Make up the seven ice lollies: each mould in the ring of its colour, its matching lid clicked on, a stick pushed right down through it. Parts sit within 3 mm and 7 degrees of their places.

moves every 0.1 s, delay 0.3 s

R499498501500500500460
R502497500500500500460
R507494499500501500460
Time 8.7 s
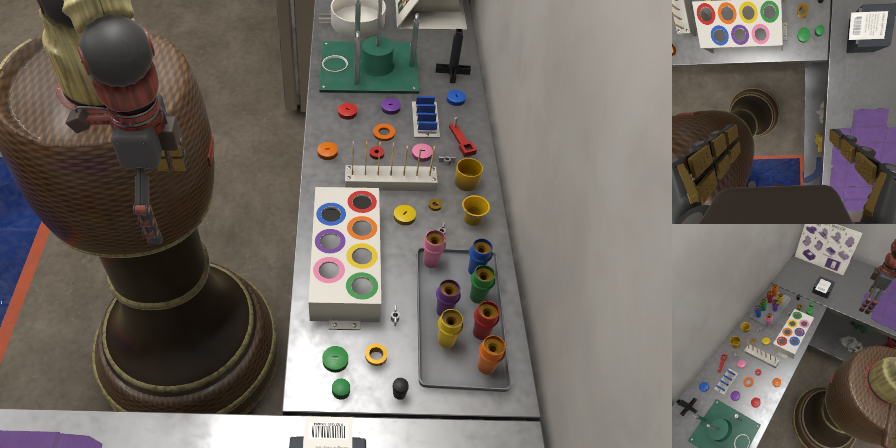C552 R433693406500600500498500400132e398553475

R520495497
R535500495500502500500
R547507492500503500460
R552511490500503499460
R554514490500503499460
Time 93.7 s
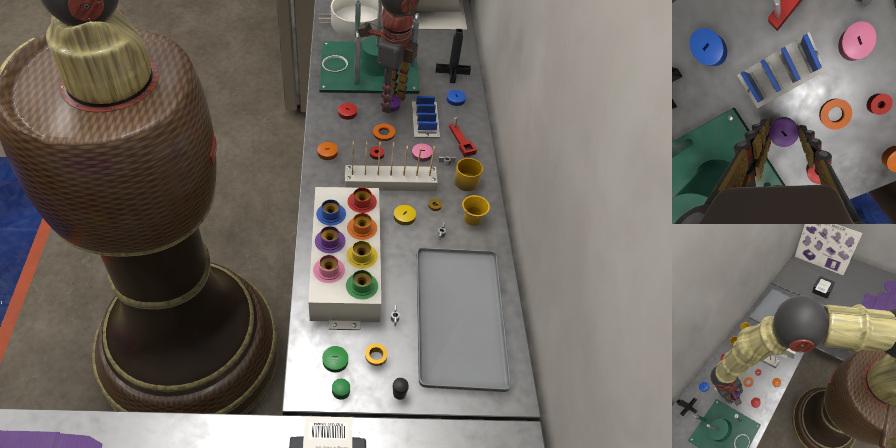C552 R532768553500600500453500412045e478611529

R487460460500487501500
R486467454499486501500
R484474450499484500500
R483479448499483500500
R482484446499483501500
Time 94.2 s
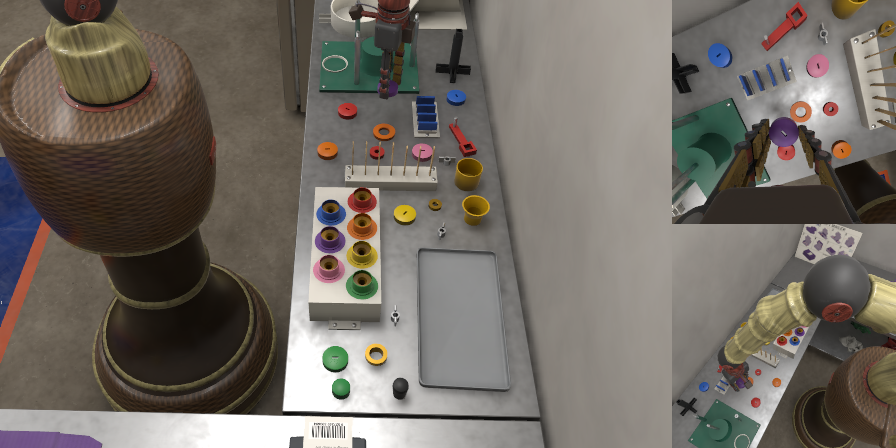C552 R527745539500600501468501405045e470592519

R483487446499483501500
R483490445499482501500
R482493444499482500500
R482495444499482500500
R482496444499482500500
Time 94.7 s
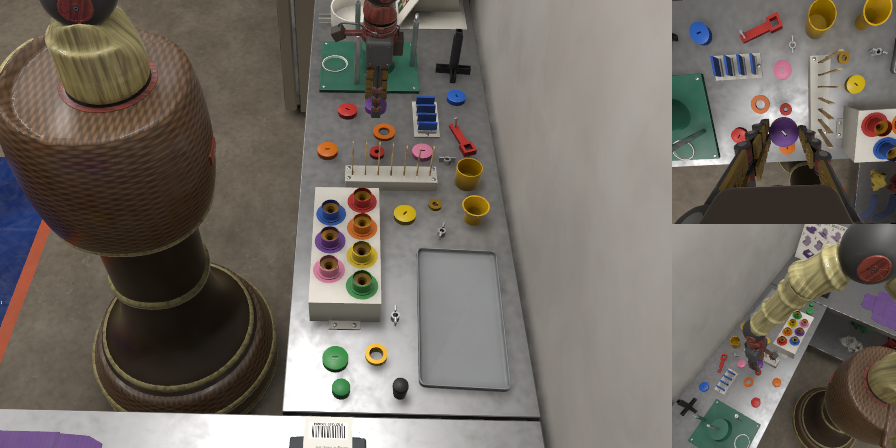C552 R518736512500600501498501400045e462580504

R482497444499481500500
R482498444499482500500
R482499444499482500500
R482500444499482500500
R482502444499482500500
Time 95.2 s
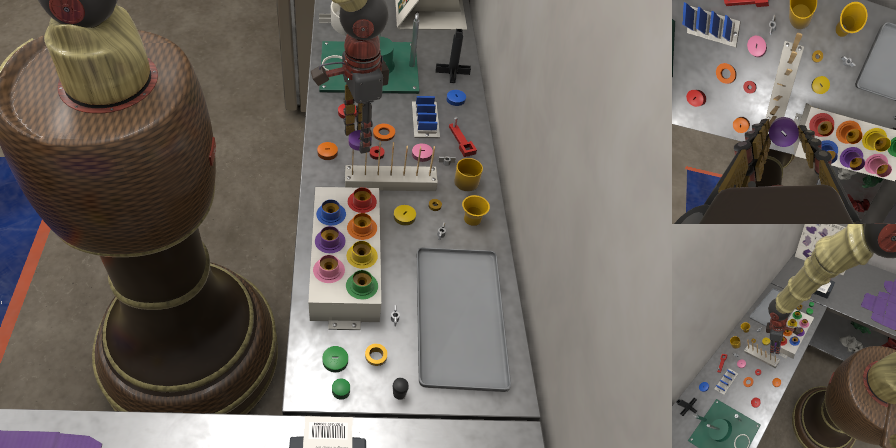C552 R509735484500600501531501405045e456575488

R483503444499482500500
R483507445499482500500
R484510448499483500500
R486516457498486500500
R489519468498490501500
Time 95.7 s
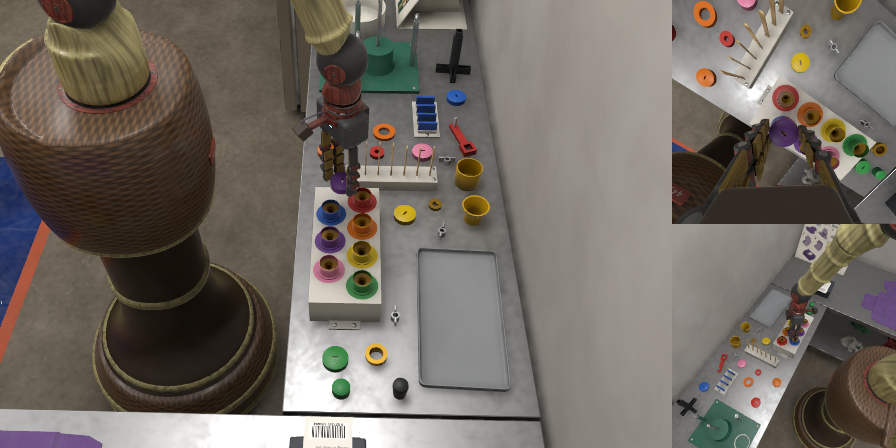C552 R500736455501600501559501419045e452574472

R493518483499494501500
R498512493
R499506500
R499501501499500499500
hold
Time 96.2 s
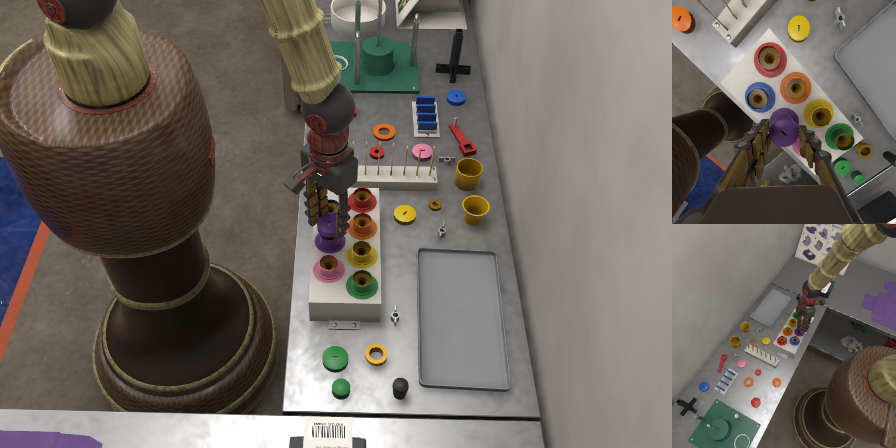C552 R494744439500600501573501432045e453580459

hold
hold
hold
R500499502
hold
R499499502
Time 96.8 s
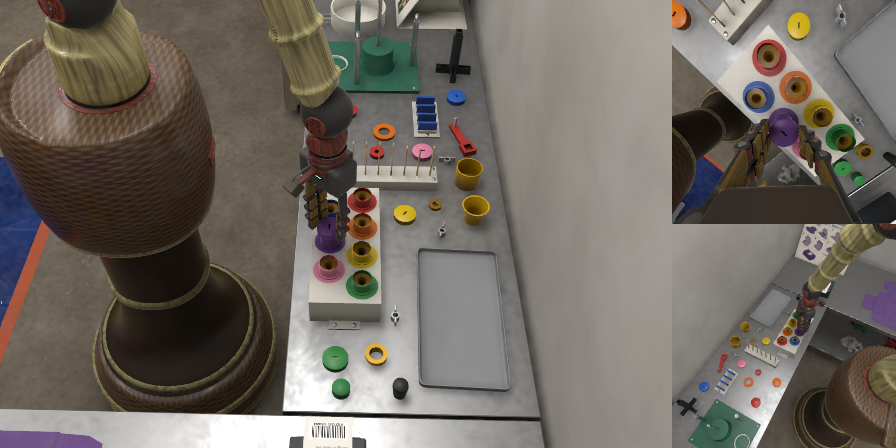C552 R494745438500600500573500432045e454581458

hold
hold
hold
R499501501
R499503501
R499506501
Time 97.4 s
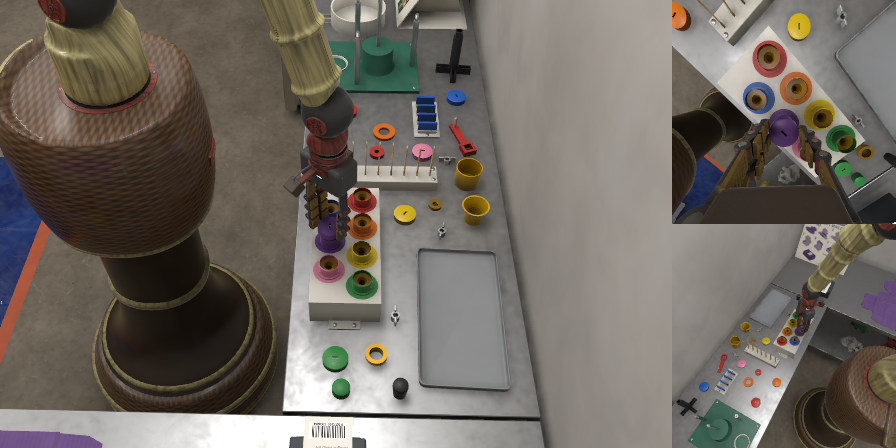C552 R494746439500600500573500432045e455581459

R499507500
R499506501
R499504501
R499502501
R498501500
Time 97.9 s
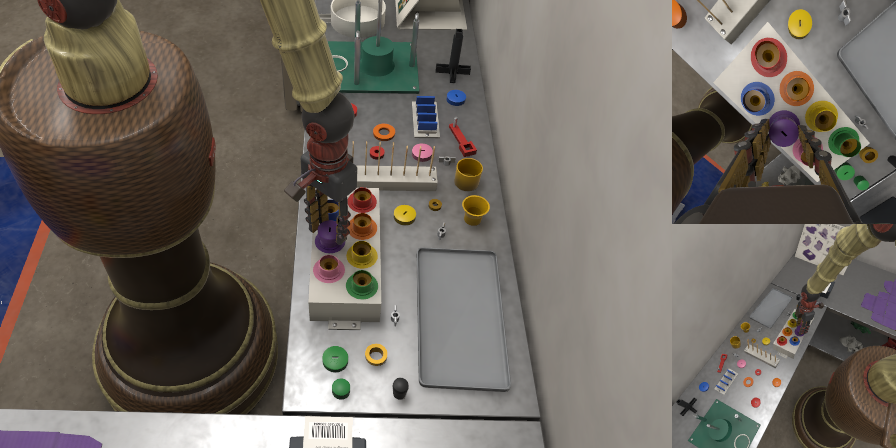C552 R494749439500600500573500432045e456583458

Re508503498
R499501501
R499501501
hold
hold
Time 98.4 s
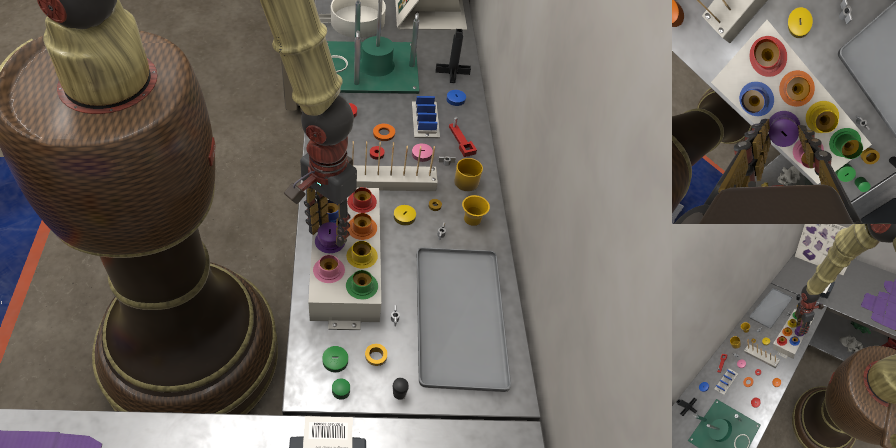C552 R494750439500600500573500432045e457584457

R499502501
R499504501
R499506501
R499506501
R499507501
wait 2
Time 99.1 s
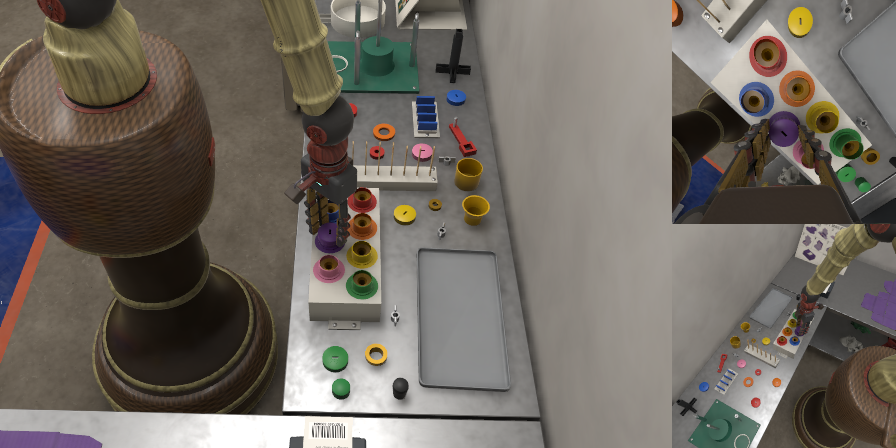C552 R494750439500600500573500432045e458585457

R498504501
R498502501500500500511
R498500501
hold
R499499500
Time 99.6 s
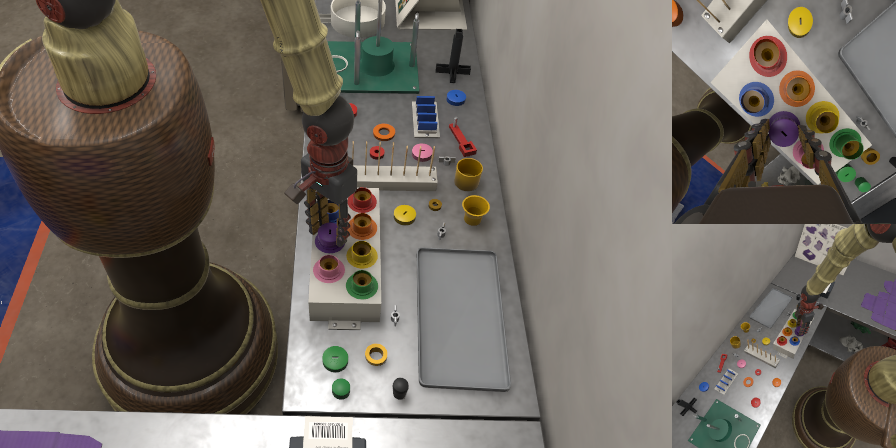C552 R494750439500600500573500432045e458585457

R499497500
hold
hold
hold
hold
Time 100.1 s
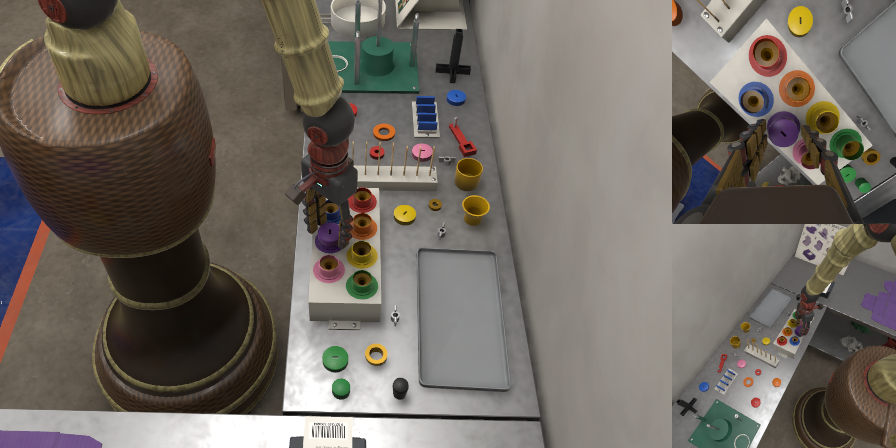C552 R494751439500600500573500432056e458585457

R499492501
R499485502500500500503
R499478510500501500500
R498476521500502500500
R498482536500504500500
R497491549500505500500
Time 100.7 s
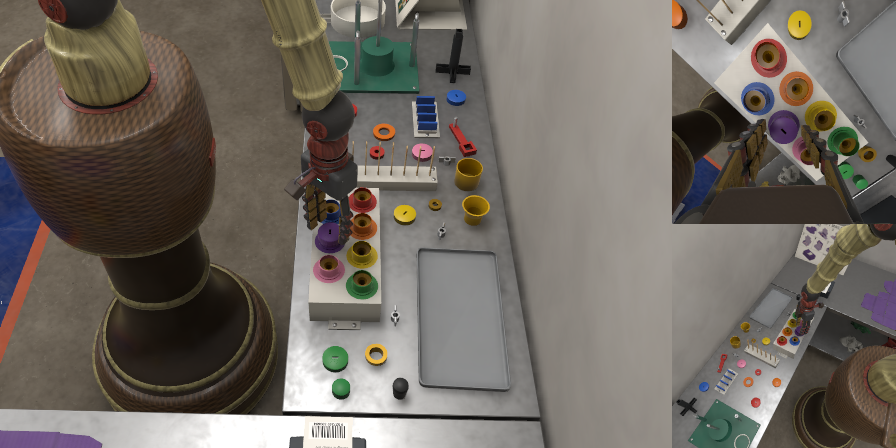C552 R494747439500600500573500432056e456583458

R497500556500505501500
R498503557500505500500
R497507556501505500500
R496508555501505500500
R496510555501505500500
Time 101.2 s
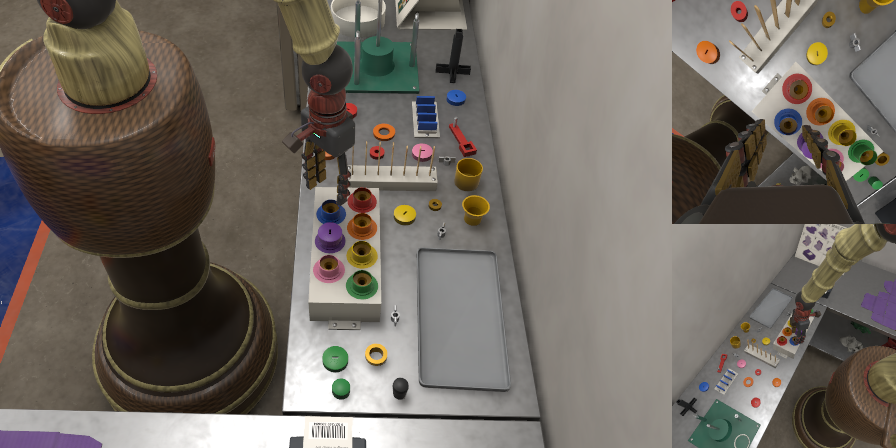C552 R494741458500600499569499427059e454576471

R497511555501506500500
R497514555502506500500
R498516554502505500500
R497520551501505500500
R498523547501505499500
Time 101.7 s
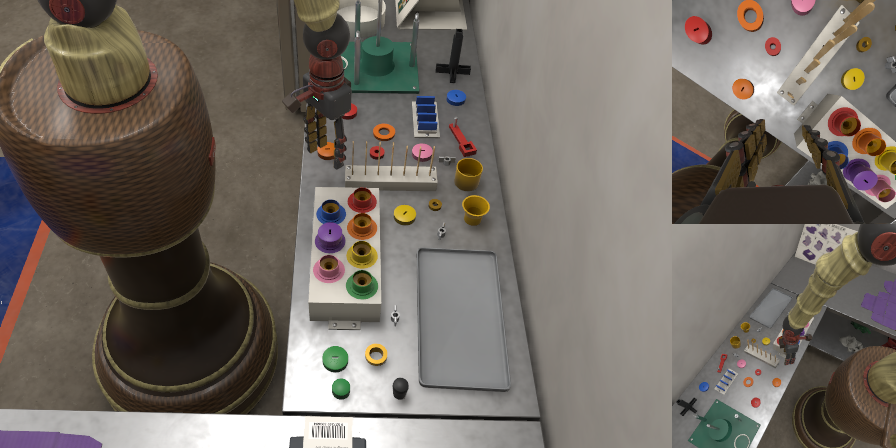C552 R494747490500600499560499420059e458579489

R497526536
R498527524501502500500
R498522511
R499514503
R499506499
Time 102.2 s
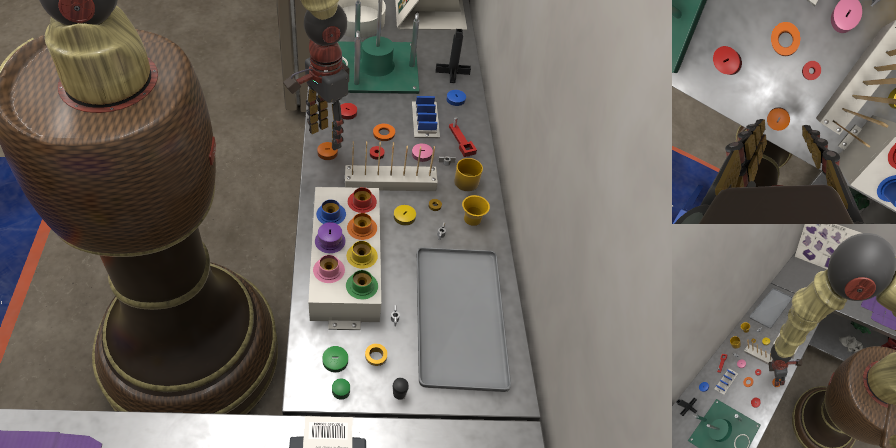C552 R493759514500600499554499416059e464588507

R499501499
hold
hold
hold
hold
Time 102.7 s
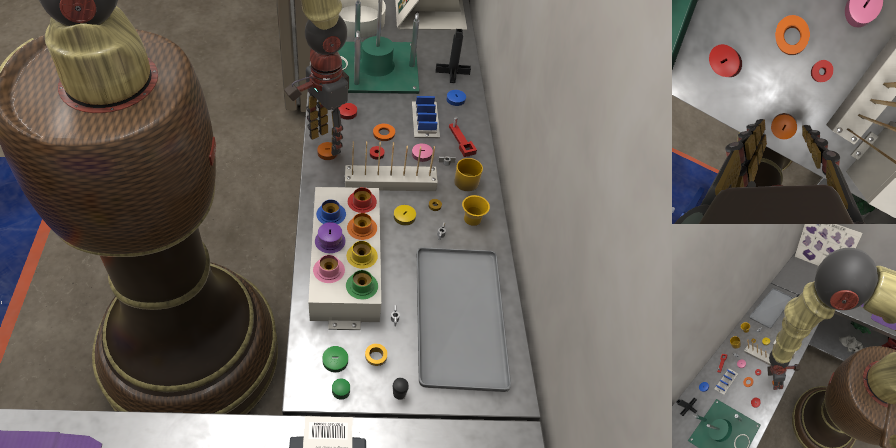C552 R493764515500600499553500415059e468594510

R499499498
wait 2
R499498499
hold
R499499499
R499502499
R499506499
R499509499501501499500
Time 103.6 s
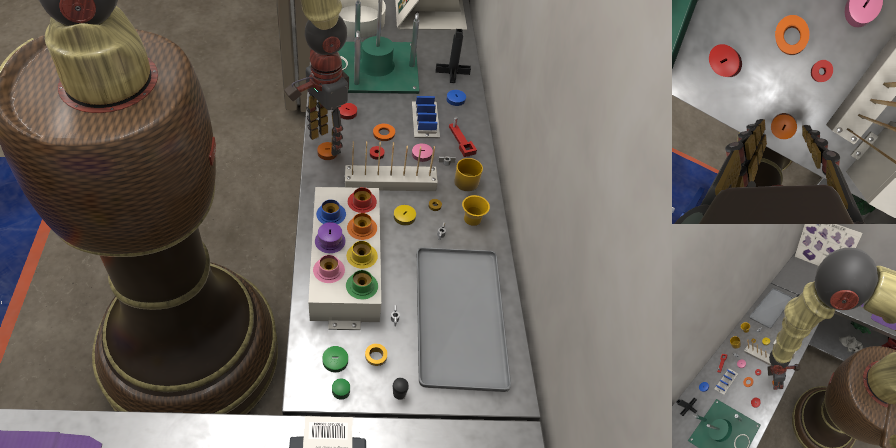C552 R493764515500600499553500415059e468594510

R499510499
R498508499
R499506499500500500478
hold
R500501499
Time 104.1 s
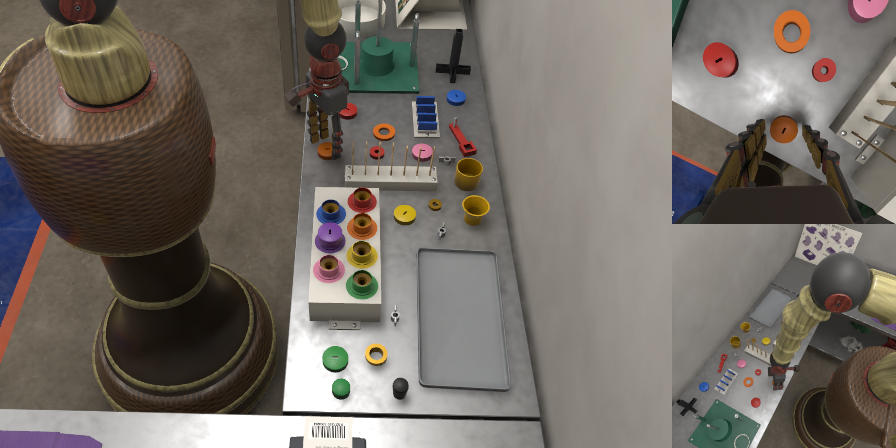C552 R493768515500600500553500415059e470597510

hold
hold
hold
hold
hold
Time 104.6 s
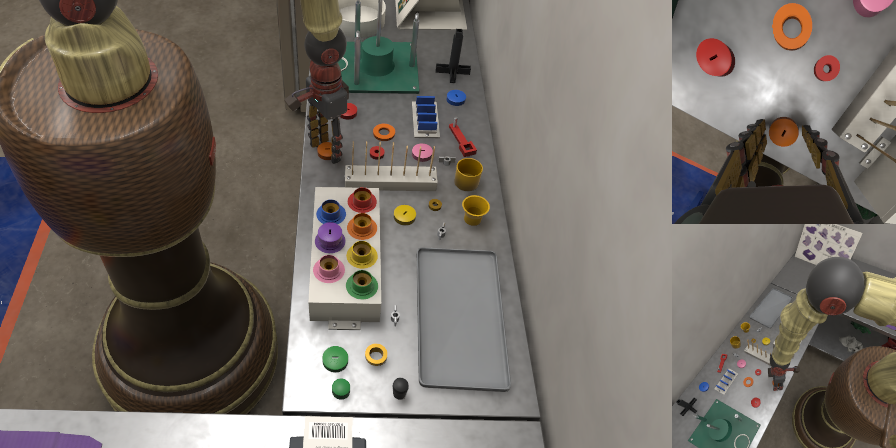C552 R493771515500600500553500415056e471599510

hold
R499492499
R499483499500499500500
R500469498500498500500
R500458495500497500500
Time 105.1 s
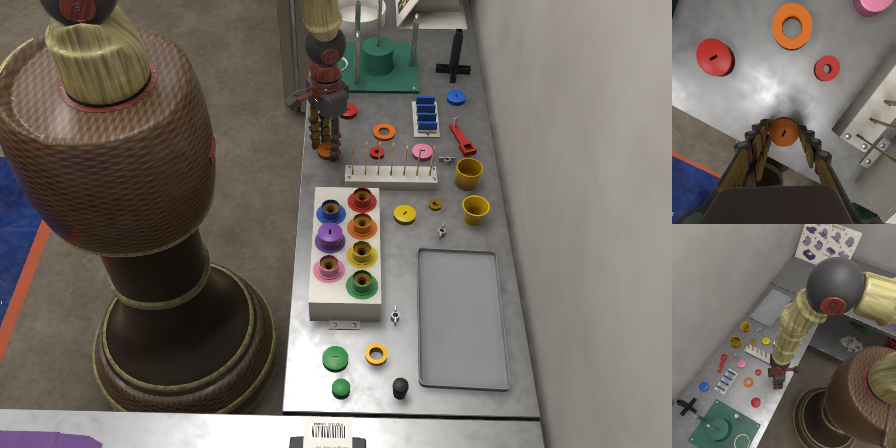C552 R493771515500600500553500415046e471599510

R501449489500494500500
R503447483500491501500
R506451476500486501500
R507459471500483501500
R507469468499481501500
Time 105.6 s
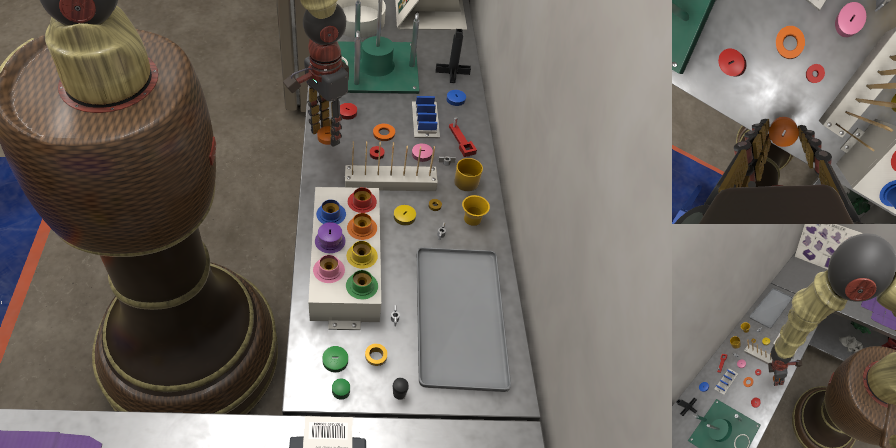C552 R494754513501600500557500418045e462585506

R508477468499480500500
R508485467499480500500
R508490467499480500500
R508493467500480500500
R508496467500480500500
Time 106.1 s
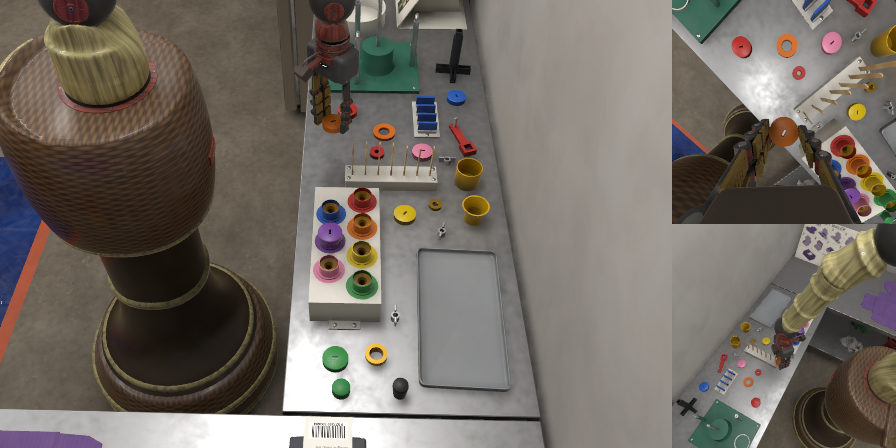C552 R497736501500600501576500435045e451572495

R507499467499481500500
R507500468499481500500
R507501468499480499500
R508502468500480499500
R507503468500481500500
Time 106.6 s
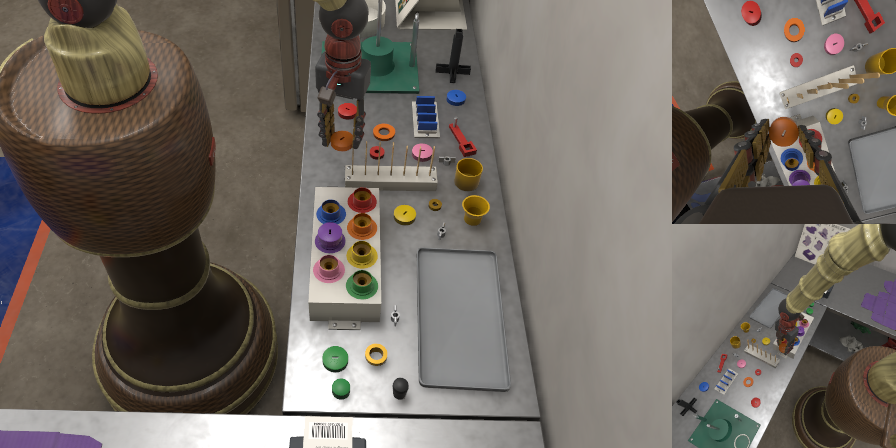C552 R501733482500600501595501470045e451571486

R508503468499481500500
R508504468499480499500
R508506468499480499500
R507508469500481500500
R507510470499481500500
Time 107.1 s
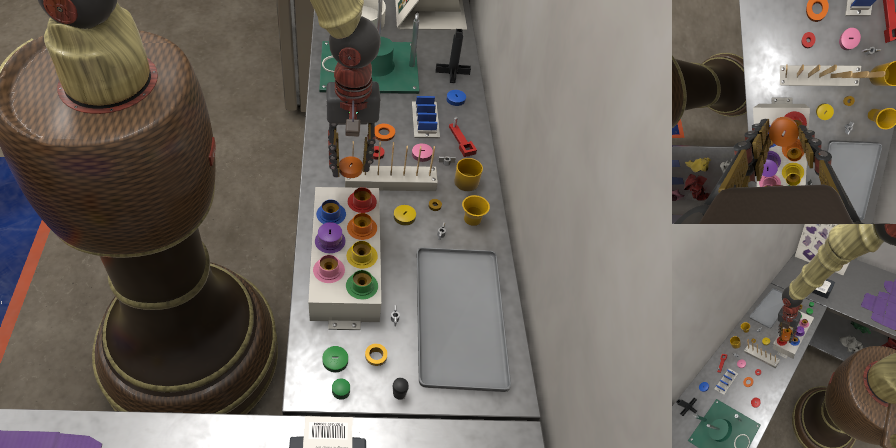C552 R505734466500600501600500505045e454574477

R505514474499484500500
R504517479499487499500
R502516488500492499500
R500512496
R499505500
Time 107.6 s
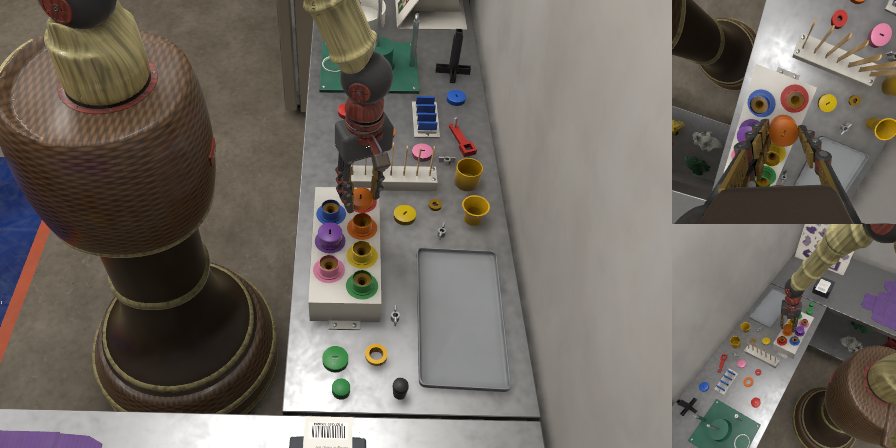C552 R509740450499600501593500538045e459580467

R499500501499500500500
R499498501
hold
hold
hold
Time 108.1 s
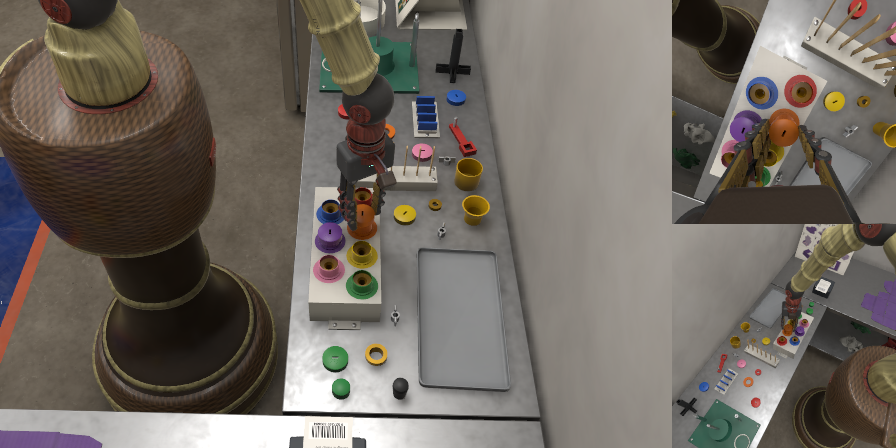C552 R510746446500600500590500544045e462585464

R499498501
hold
hold
R499498501
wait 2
R499501501
R499503501
R499506501
R499507500
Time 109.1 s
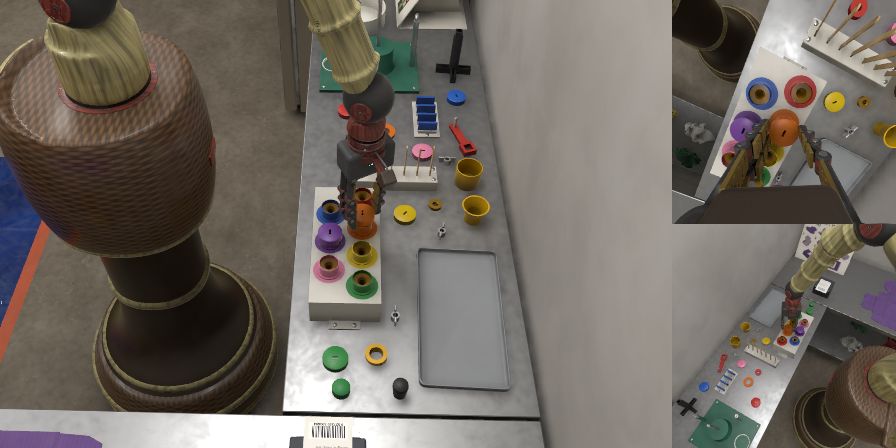C552 R510746447500600500590500544045e462585464

R499508500
R499508500
R499506501
R498506501
R498506501
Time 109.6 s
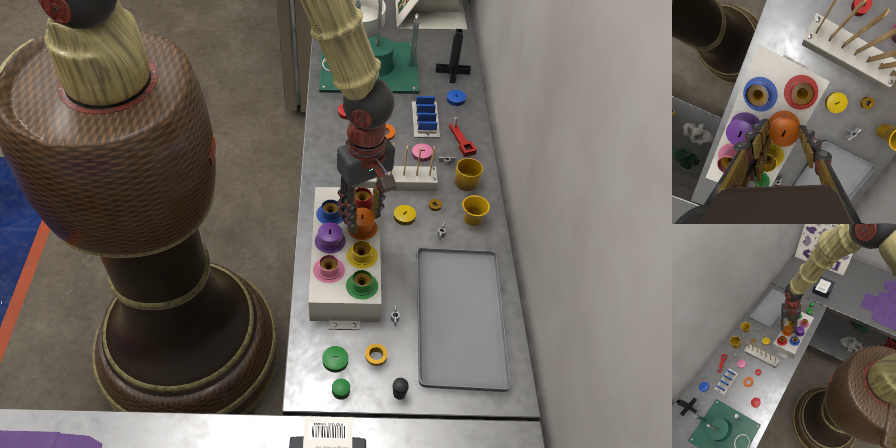C552 R510749447500600500590500544045e464587464

R498507501
hold
hold
R498504501
R498502501500500500511
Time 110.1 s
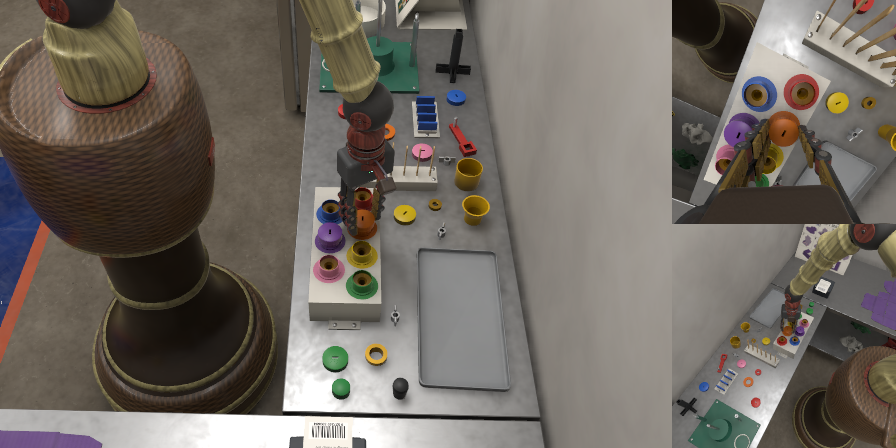C552 R510750447500600500590500544045e465588464

R498500501
R498499501
hold
hold
hold
hold
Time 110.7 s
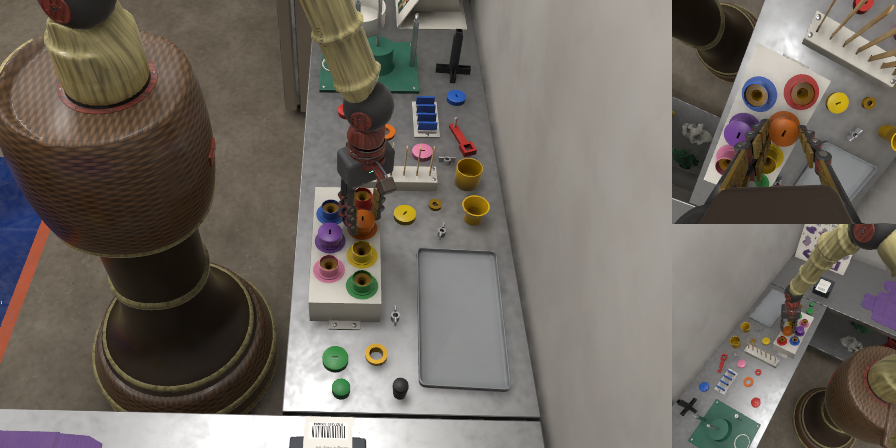C552 R510750447500600500590500544045e465588464

R499498500
hold
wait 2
R499492501
R500484502500500499503
R504475510500499499500
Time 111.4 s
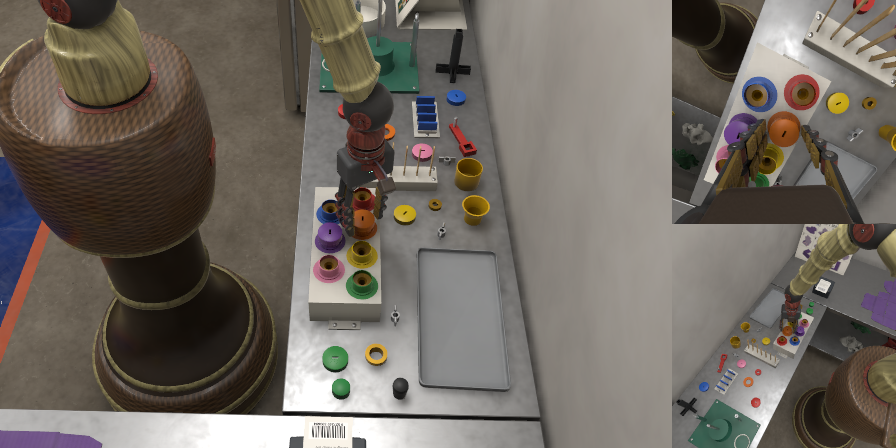C552 R510750447500600500590500544057e465588464

R508471520500498500500
R518474534500496500500
R523481544500495501500
R526488550500495501500
R527491551500495500500
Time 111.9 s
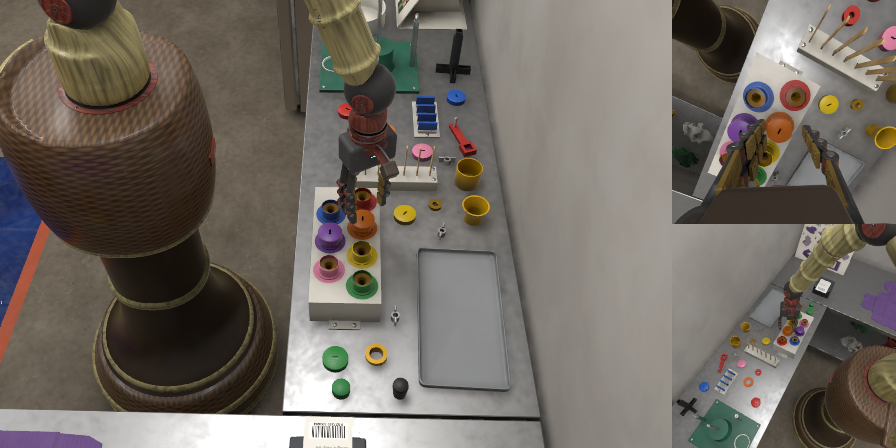C552 R512742451501600500589499546060e461582468

R526493551501494499500
R525495551501494499500
R526496550501494500500
R527497550501494500500
R527499550501494500500
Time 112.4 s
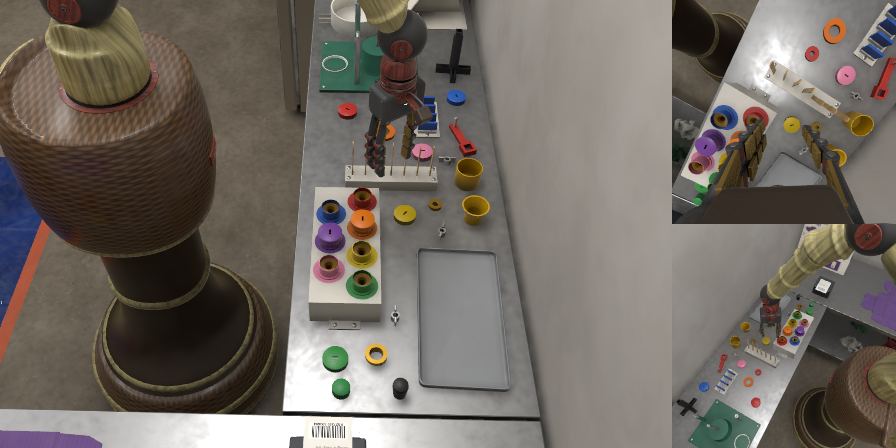C552 R526736475500600499584501554060e465581483

R525503549501494499500
R523513545501495499500
R520527538501496499500
R513541525501497500500
R507549512
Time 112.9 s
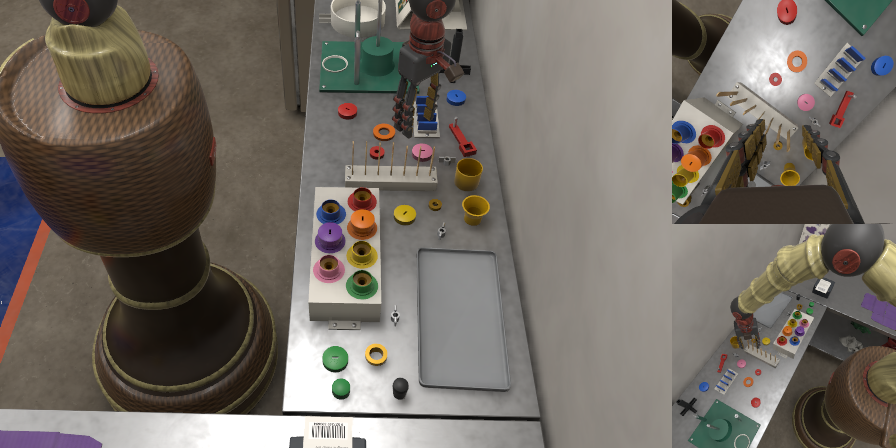C552 R541735501500600499578501562060e472587497

R501547503
R499539499
R498526498
R498516498
R499506498
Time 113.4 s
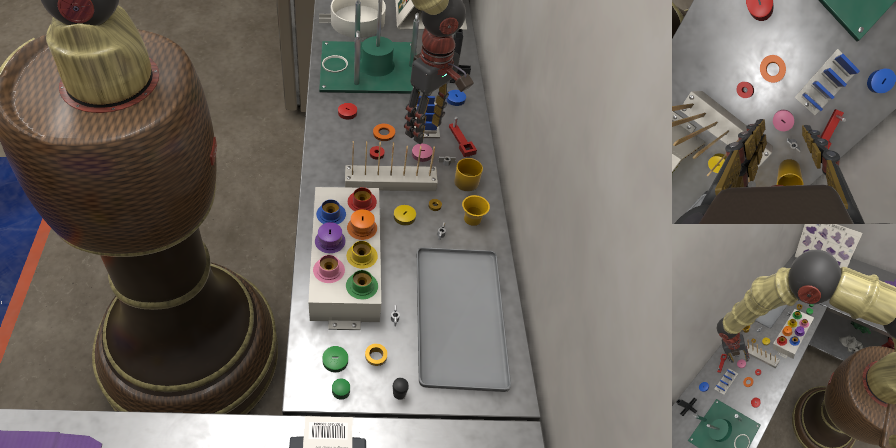C552 R548754514499600499575501566060e483604505

R498502498
hold
hold
hold
hold
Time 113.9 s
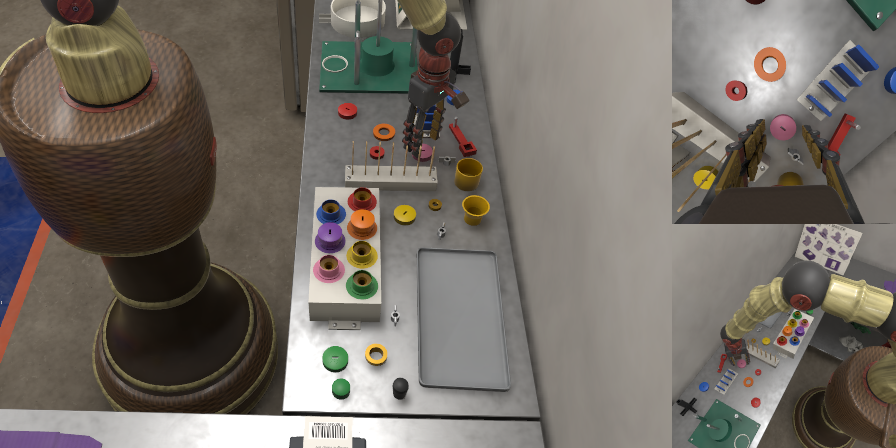C552 R548764514500600500575500566060e485610505

R499498498
hold
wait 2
R499502498
R499506498500500499500
R499509498
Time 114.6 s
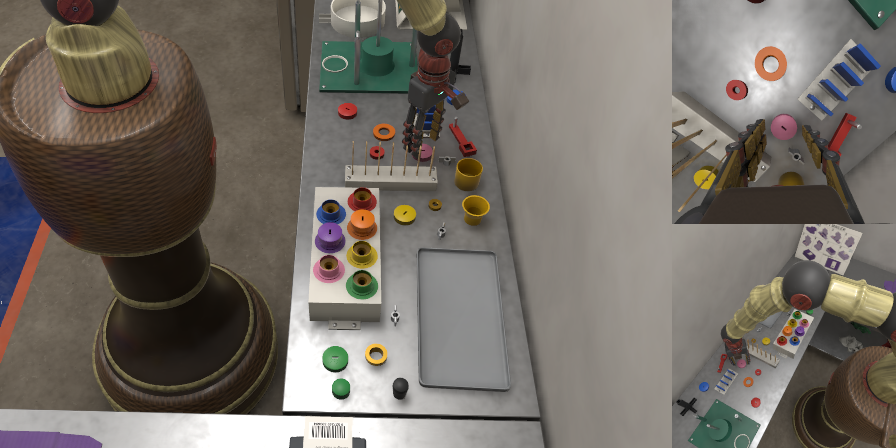C552 R547764513500600500575500566060e485610505

R500509499
R500507499
R499505499500500500478
R499503499
hold
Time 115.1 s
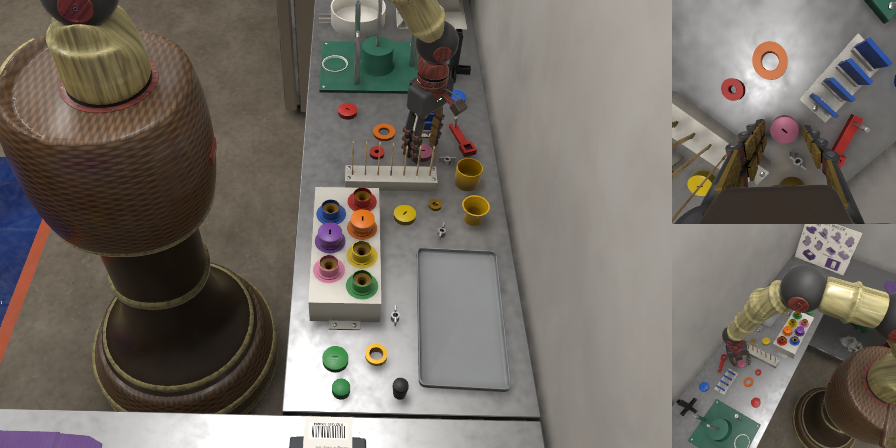C552 R548769513500600500575500566060e486613505

hold
hold
hold
hold
hold
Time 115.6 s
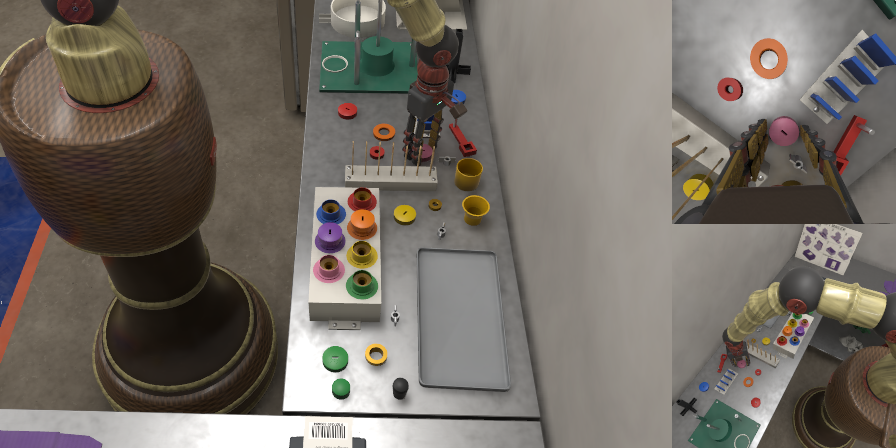C552 R548771513500600500575500566054e487615505

hold
R499492499
R498484499
R498470498501500500490
R497459497500501500500
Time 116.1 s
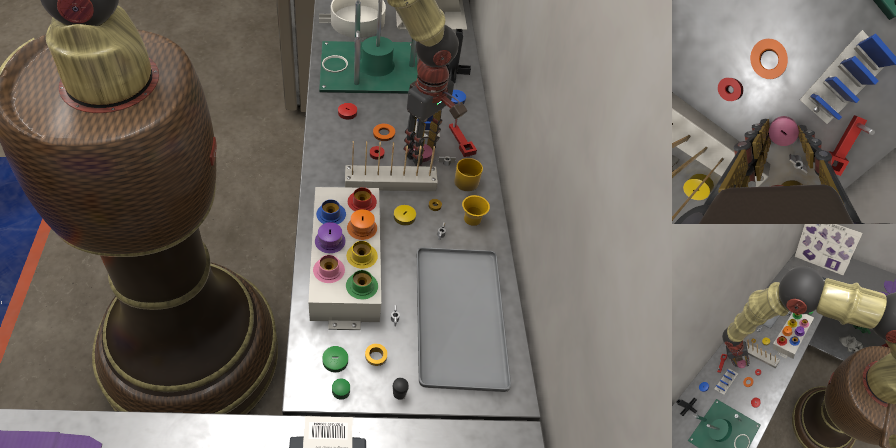C552 R548770513500600500575500566045e487615505

R497448494500502500500
R494445490500504500500
R491445484500507501500
R487449477500510501500
R483458469500513501500
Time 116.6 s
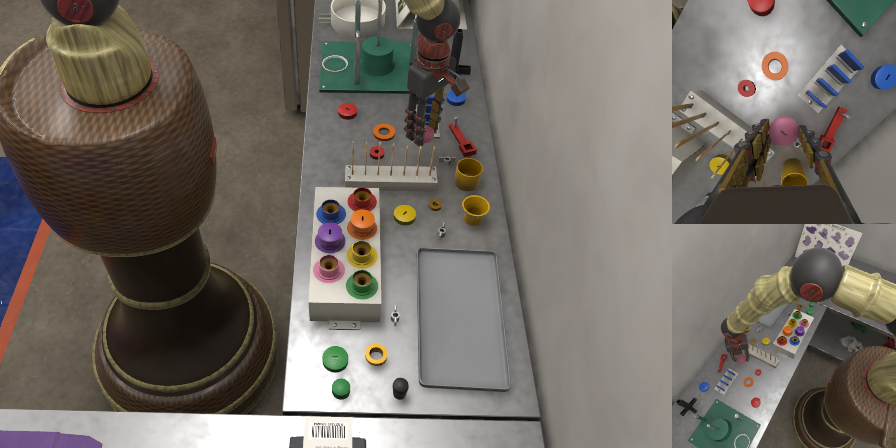C552 R546752511501600500577499564045e481602503

R478468462500517501500
R476481458500519501500
R475491457500519500500
R475499457499519501500
R475501457499519501500
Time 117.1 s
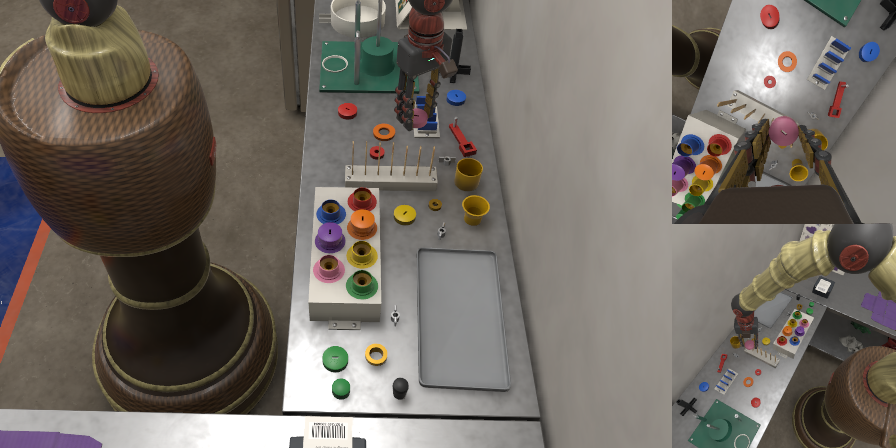C552 R538730497501600500589499545045e468584495

R475502456499519500500
R475502456500520500500
R475502457500520500500
R475503457499519501500
R475503457499519501500
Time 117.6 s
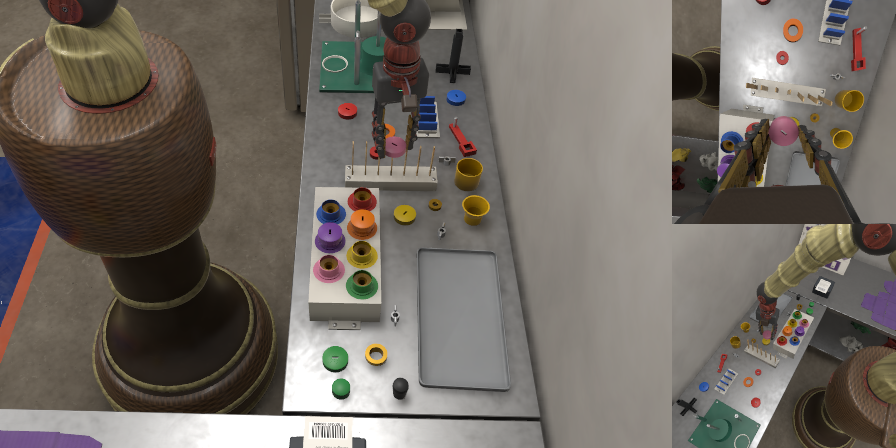C552 R525731475501600500599499512045e462578484

R475503457499519500500
R475503457499519500500
R475505457499519500500
R475506458499519500500
R475507458499520501500
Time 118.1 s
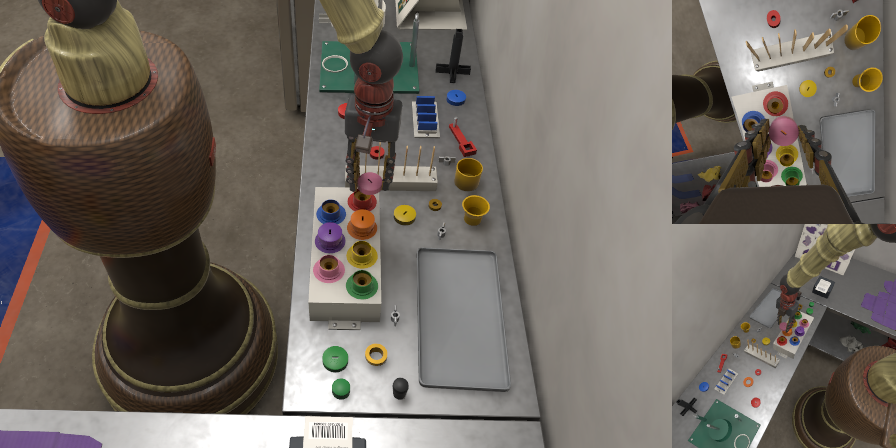C552 R512733453501600500597499477045e456576471

R475509458499519501500
R476512460499518500500
R480516466499516500500
R484517474499512500500
R491516486499507500500
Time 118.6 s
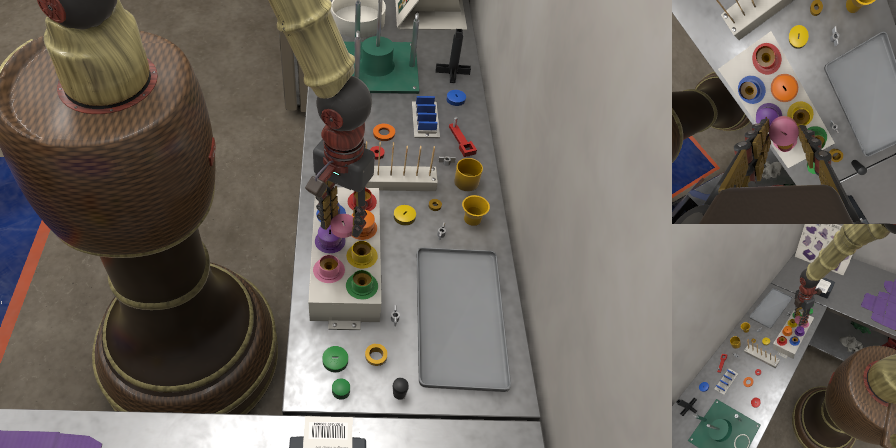C552 R499737431500600500584500445045e452578458

R496512495
hold
hold
R499498501500500500500
hold
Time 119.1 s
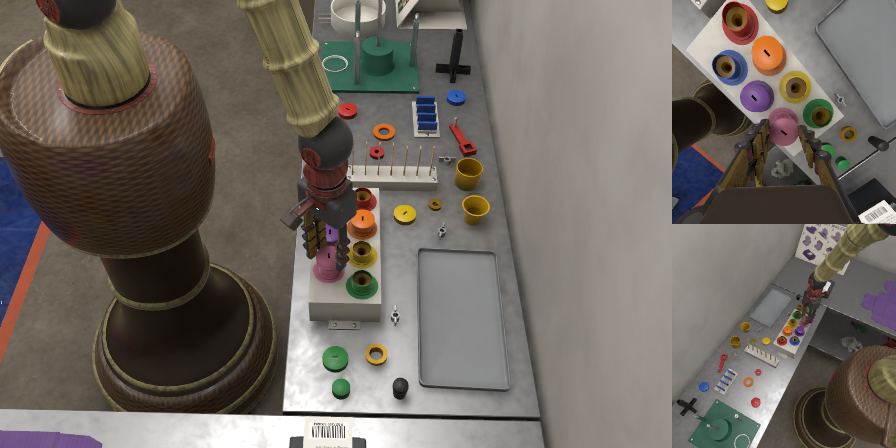C552 R494746421500600500574500433045e452584449

R499499501500501500500
R499501501500504500500
R499503502500506500500
R499506502500505500500
R499507501500503500500
